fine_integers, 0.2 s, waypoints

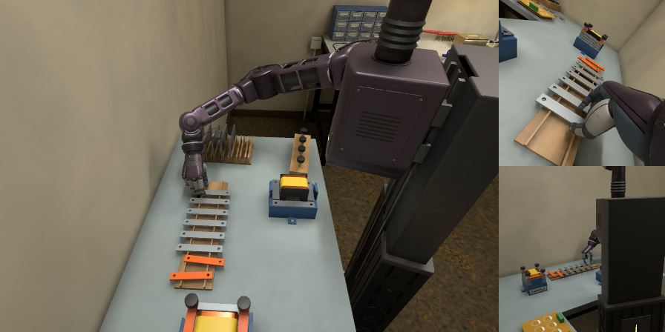R 450 41 40, -19 -2 -98, -29 96 3, 17, tips 13 19 104, 13 60 105, 5 37 62, -8 34 56, -18 33 50. Base. Camera 117 565 662, 25 -71 -66, -94 -34 1
44952,4081,3953,4402,-29132,-83,1653,1268,1927,10448,1297,5986,10549,536,3693,6235,-830,3378,5572,-1752,3325,5003,0,0,0

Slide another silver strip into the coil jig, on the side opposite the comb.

44739,4012,2707,4419,-29192,-88,1651,1257,1908,10449,1294,5964,10549,458,3695,6247,-772,3350,5562,-1760,3332,4940,-12,-4,1
